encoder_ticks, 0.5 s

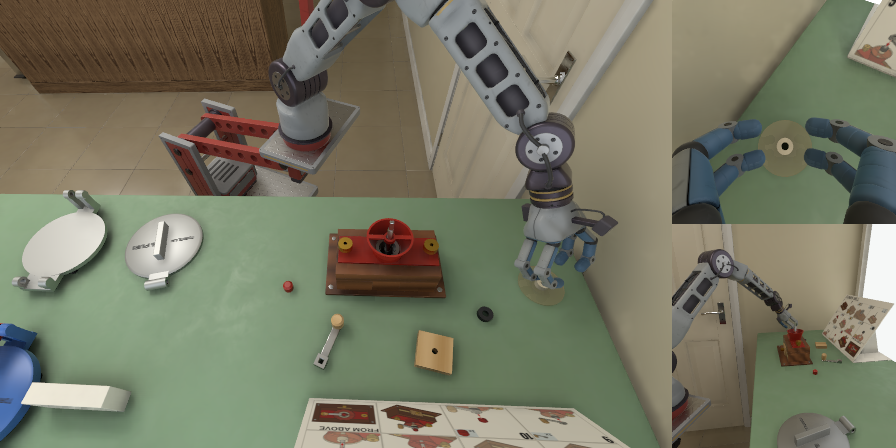R joints 19 39 84 -23 23 123, 1036 -296 57, 50 -34 -80, -56 -83 0, 42, tips 18 -29 130, 18 29 131, -18 29 130, -18 -28 130. Torso joints 300. Camera 808 -699 593, -29 50 -81, 89 45 -4
2270,2486,3006,1787,2307,3444,42,18,-29,130,18,29,131,-18,29,130,-18,-28,130,300

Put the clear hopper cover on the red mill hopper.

2272,2509,3001,1773,2290,3457,34,18,-26,130,18,25,130,-18,24,130,-18,-24,130,300
